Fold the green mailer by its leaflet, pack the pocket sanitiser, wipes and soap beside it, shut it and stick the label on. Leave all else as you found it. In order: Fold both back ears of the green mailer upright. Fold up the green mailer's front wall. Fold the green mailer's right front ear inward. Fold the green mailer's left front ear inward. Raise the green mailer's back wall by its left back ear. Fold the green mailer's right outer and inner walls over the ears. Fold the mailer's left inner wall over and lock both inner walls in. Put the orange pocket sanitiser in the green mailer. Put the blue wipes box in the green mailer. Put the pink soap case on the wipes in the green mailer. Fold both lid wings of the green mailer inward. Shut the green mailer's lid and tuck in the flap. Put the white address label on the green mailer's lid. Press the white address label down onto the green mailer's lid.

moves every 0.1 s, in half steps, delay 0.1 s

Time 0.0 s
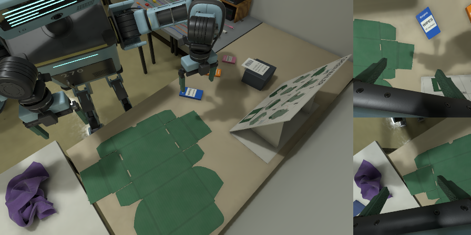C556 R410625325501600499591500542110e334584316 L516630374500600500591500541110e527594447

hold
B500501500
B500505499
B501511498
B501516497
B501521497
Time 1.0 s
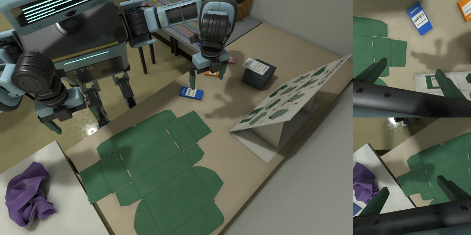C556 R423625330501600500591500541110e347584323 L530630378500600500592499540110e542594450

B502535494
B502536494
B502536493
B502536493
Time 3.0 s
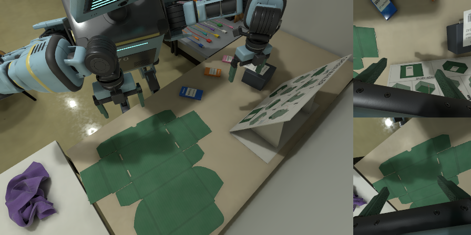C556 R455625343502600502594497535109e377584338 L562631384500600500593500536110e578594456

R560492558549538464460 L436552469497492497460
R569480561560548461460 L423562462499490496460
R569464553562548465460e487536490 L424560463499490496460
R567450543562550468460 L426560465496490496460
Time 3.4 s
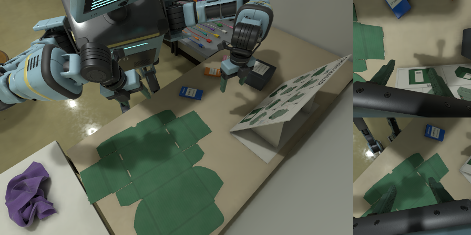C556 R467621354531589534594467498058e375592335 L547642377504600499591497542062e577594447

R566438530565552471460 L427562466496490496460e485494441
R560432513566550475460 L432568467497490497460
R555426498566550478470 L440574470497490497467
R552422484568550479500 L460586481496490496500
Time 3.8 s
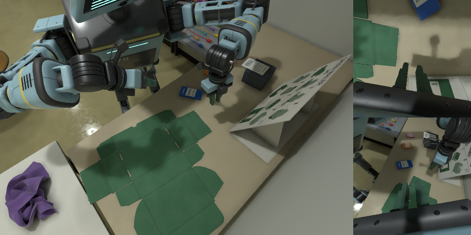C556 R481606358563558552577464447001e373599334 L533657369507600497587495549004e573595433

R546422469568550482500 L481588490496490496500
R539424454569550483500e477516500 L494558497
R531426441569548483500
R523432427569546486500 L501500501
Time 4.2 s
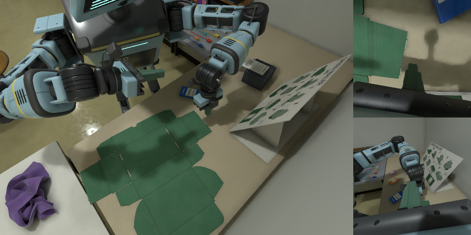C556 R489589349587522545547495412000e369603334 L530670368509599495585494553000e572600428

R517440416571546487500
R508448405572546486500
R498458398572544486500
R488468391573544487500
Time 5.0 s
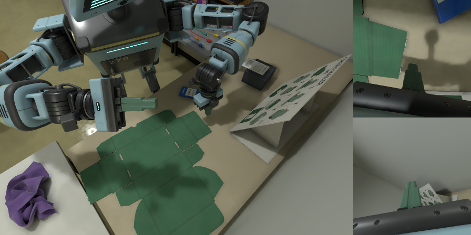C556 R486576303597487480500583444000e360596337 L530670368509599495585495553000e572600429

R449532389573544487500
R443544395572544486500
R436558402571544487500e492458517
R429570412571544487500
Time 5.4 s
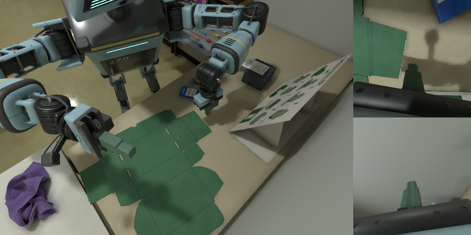C556 R474585280584498445500600497000e356585341 L531670368509599495585495553000e572600429

R425578422571546487500
R420584436571546487500e493476513
R417594451571546490500e490504502
R415602465571548490500e481532493
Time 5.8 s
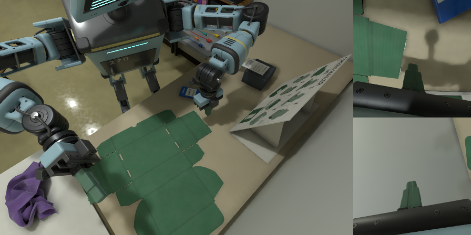C556 R456604265562527426516588545000e354582343 L531670368509599495585495553000e573601429

R412606482569550492500e481534493
R411608500569550495500e483532495
R413604516569550495500e484528496 L500500500
R411600531569552497500e486516500
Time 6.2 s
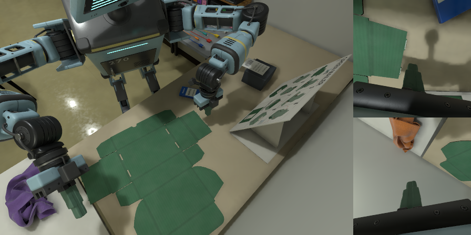C556 R434630265533567434548549573000e350589342 L530670368509599495585495553000e573601429

R410596547568552502500e487510502
R412588565568552504500e486508503
R414578578567554506500e485508505
R415566591567552512500e489506503
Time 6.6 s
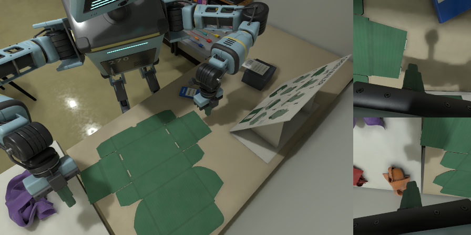C556 R415648280510594467575515564000e347591342 L530670368509599496585495553000e573600429

R422556592564546514500e489508503
R454556559540528511500
R486566520
R499574501501502501500
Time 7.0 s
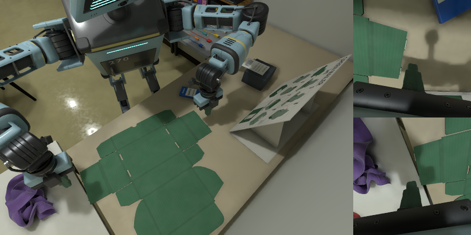C556 R407660290500599490584505553000e345595342 L530670368509599495585495553000e573600429

R499568499
R500540500500500500500
R500512500
hold
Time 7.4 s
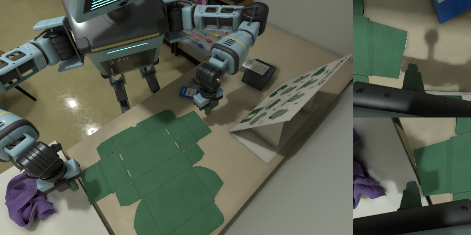C556 R406669290500599490585505553000e345599341 L530670368509599495585495553000e572600429

hold
R503522500e506502497 L496522496
R504544501e508510494 L494544492e495514482
R503542500 L494544492e493510482
R501528501 L496528493e496508487
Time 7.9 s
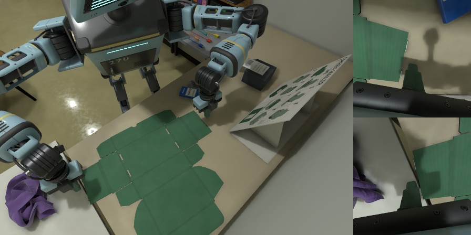C556 R407675291500599490585505553000e347601340 L530676367509599496585494553000e572602426

R501514501
L500504500
L500504500
hold
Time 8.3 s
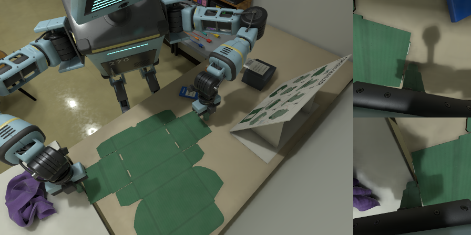C556 R407678291500599490585505553000e347602340 L529678367509599495585495553000e571603425

hold
R500504500
R500506500
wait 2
R503504503 L494502497
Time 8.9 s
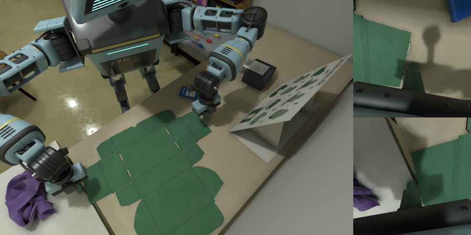C556 R407678291500599490585505553000e347602340 L529678367509599495585495553000e571603425

R509502506 L491502494
R513502507 L489502492
R513502507 L489502492
L491502494
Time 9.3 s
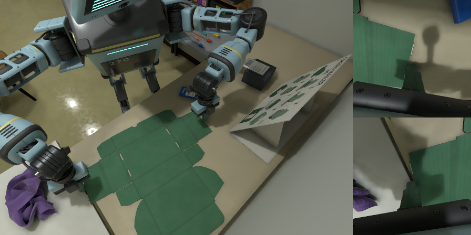C556 R409678292500599489585506553000e348602340 L528678366510599496585494553000e570603424

L493502496
hold
hold
R506490503 L491490494
R507478504 L490478493
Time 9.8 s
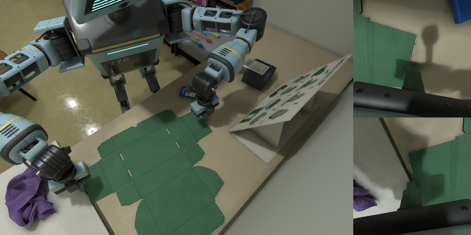C556 R409677292499599489585506553000e348602340 L528677365510599496585493553000e570603423

R513468507500500500500 L487468493500502500500
R517464511497500503500 L484464493501502496500
R521464512496500507500 L480462489504500493500
R521466512494500509500 L477464486506500491500
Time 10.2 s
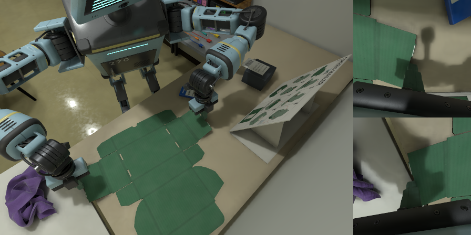C556 R410670293495599486585512552000e349598340 L526670365515599499584488553000e568599420

R524470515493500510500e530472495 L476470485507500490500
R524476515493502513500 L476474485507500487500e465474458
R524482515492502514500 L474480483507500487500e462474458
R519490510493500510500 L483488489506500491500
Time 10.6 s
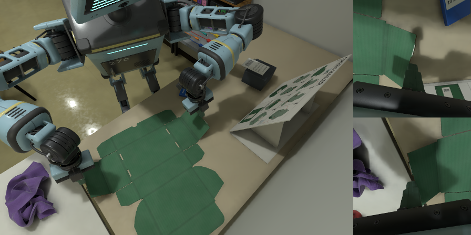C556 R414663295484597480583524550000e355592339 L522663362526597505582475552000e561593412

R483508489504498496500 L517506511497500506500
R455522463512498481500 L554520525489502520500
R483514437511500480500 L565512485488502519500
R540496424507500487500 L550496428492500511500e503510500
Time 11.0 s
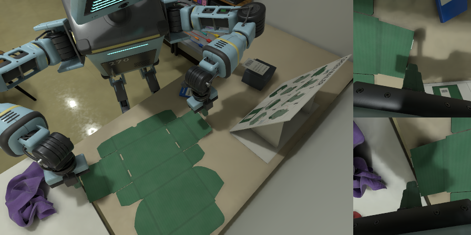C556 R410665288492598484584515552000e352596339 L530665363517598500584485552000e568597421

R582496438506500491500 L518498398494500509500e472504454
R600506463504500493500 L487508396496500507500e456510433
R602520487503500494500e592520483 L464522404496500507500e452520429
R595536500503500494500e582526490 L456536416494500506500e449528434
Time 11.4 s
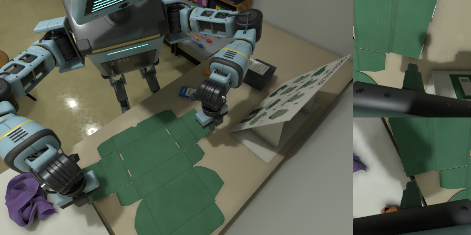C556 R430667279497599489585508552000e372600334 L530667341511599498585492553000e560599408

R567554506503500494500e555532492 L462554444496500504500e461530454
R536566509e525536497 L473566471497502503500
R517542508499500499500e510520498 L480544486
R514514508e504502501 L486514492
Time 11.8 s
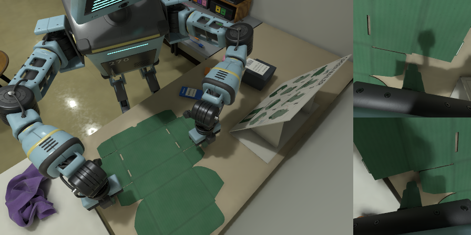C556 R440678281500599490585506552000e381606333 L524677332509599496585495552000e553605401

R514502508 L486504492
R511500505 L486502492
R507492504 L489494495
R507484504 L489486495
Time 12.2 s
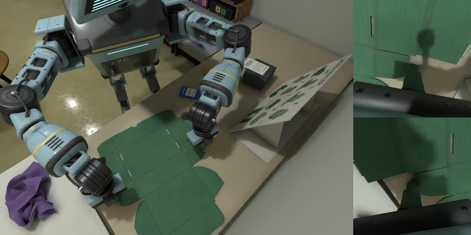C556 R441677281499599489585506552000e382606333 L523677332510599496585494552000e552605399

R510476507 L486476495500500500500
R514472508500498500500 L484470493501500499500
R516472510497500503500 L483470492501500499500
R517474511497500506500 L483474492501500496500
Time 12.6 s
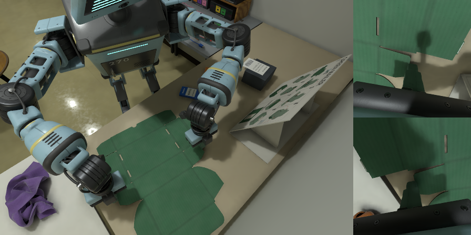C556 R442671282496599487585510551000e382603333 L521671331513599498584490553000e550603398

R519480512497498506500 L481478490503500494500
R516488510499498504500 L484486493503502497500
R499516499506500491500 L501514504496502507500
R481544488512498481500 L517542514489502517500
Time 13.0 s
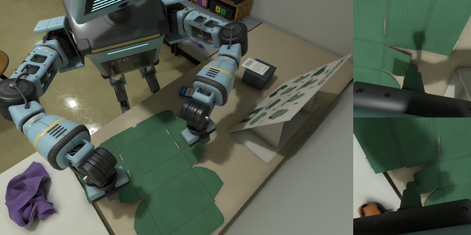C556 R443669282495599486585511552000e383602334 L521670331514599498584489552000e549602397

R484552490512498481500 L516548510489500520500
R494536497508500486500e483522497 L506534503490500516500e527518524
R503518503505500489500 L496518499492500511500
R507502504507500490500 L491502494495500511500
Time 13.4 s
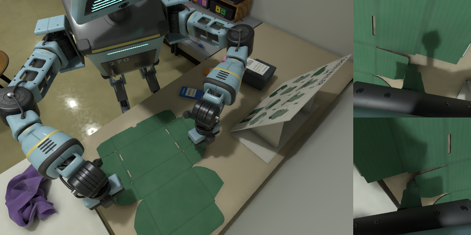C556 R441678281507600493585498553000e379607333 L522677332502600491585503552000e556607403

R510486504512500481500 L490486493490502519500
R513472507518498473500 L487472490483502526500
R519462512518498470500 L480462489481502529500
R529458516515498473500 L473456485484502529500
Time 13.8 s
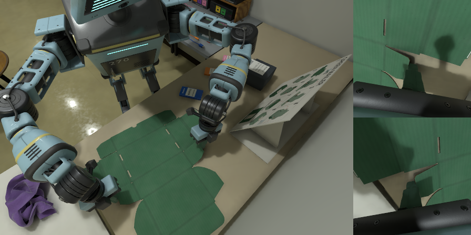C556 R444672283524597505582477552000e375609333 L520672330485597481584523550000e561608408

R537460522511498480500 L463456478489500520500
R544464526508500489500e508486500 L456464471495500511500e481488482
R550478532 L449478470
R552494533 L447494468499500501500
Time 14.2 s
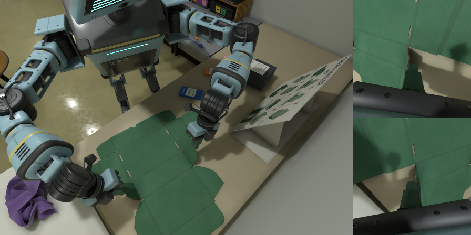C556 R453665288534594511579466551000e376608333 L511665324476594475581534548000e559607406

R552508533 L449510470
R547518529 L453520471
R540530525 L460528475
R531534519 L466534481
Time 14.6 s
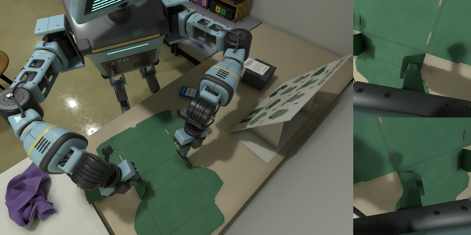C556 R463668295533594511579466551000e382609333 L500668318475594475581534548000e551610398

R523534514497500503500e518506501 L476534488501500496500
R514530508494500506500e520502500 L486530492504500493500
R509520506496500507500e514498503 L493524496504500493500
R501510501496500507500 L499512499504500493500
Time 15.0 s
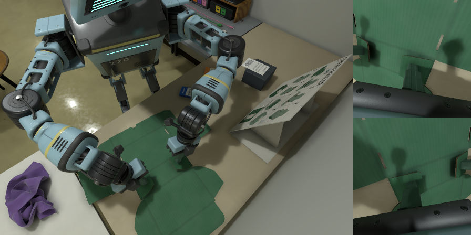C556 R467675297530595508580470551000e386610333 L497675316479595477582530549000e546612394

R489476492496500507500 L513476507503500494500e500476500
R471446484497500506500 L530444518503500494500e519456518
R449444470496500507500 L553444532504500493500
R433462469494496509500 L557460544507500493500
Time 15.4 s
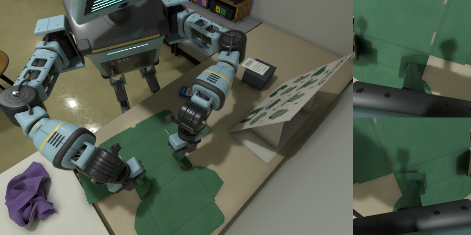C556 R461666294525597505582476552000e383605333 L503666320484597480583524550000e549605397

R431480505493478507500 L514474569513500504500
R434492553494456506500e425480506 L458482584516502515500e530492529
R435496579494444506500e422480506 L415500548517504522500e494508494
R436498583494442506500e425488511 L392518496517504525500e454526456
